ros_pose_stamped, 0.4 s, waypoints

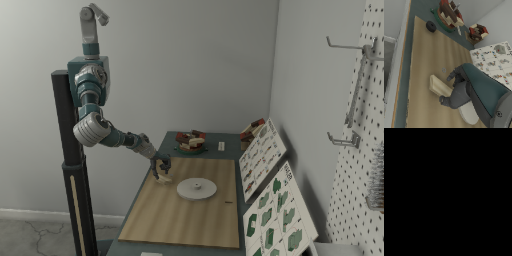R 355 -196 914, 14 -13 -98, 73 68 1, 29, tips 15 16 124, 15 76 125, 6 44 74, -10 40 66, -22 39 60. Base. Camera 335 -1541 1648, 12 93 -35, 99 -12 0
pose: {position: {x: 0.3548, y: -0.1956, z: 0.9136}, orientation: {x: 0.398, y: 0.912, z: -0.033, w: 0.090}}
gripper: {position: 0.0288}
thumb: {thumb_x: 0.0149, thumb_y: 0.0164, thumb_z: 0.1244}
index: {index_x: 0.0154, index_y: 0.0765, index_z: 0.1253}
middle: {middle_x: 0.0064, middle_y: 0.0439, middle_z: 0.0738}
ring: {ring_x: -0.0102, ring_y: 0.0402, ring_z: 0.0663}
little: {little_x: -0.0216, little_y: 0.0387, little_z: 0.0598}
base: {forward: 0.0000, left: 0.0000, turn_left: 0.000}

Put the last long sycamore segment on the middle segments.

pose: {position: {x: 0.3556, y: -0.1959, z: 0.8919}, orientation: {x: 0.399, y: 0.912, z: -0.032, w: 0.090}}
gripper: {position: 0.0181}
thumb: {thumb_x: 0.0150, thumb_y: 0.0240, thumb_z: 0.1244}
index: {index_x: 0.0147, index_y: 0.0690, index_z: 0.1253}
middle: {middle_x: 0.0064, middle_y: 0.0439, middle_z: 0.0729}
ring: {ring_x: -0.0102, ring_y: 0.0401, ring_z: 0.0658}
little: {little_x: -0.0210, little_y: 0.0398, little_z: 0.0587}
base: {forward: 0.0002, left: 0.0008, turn_left: 0.001}
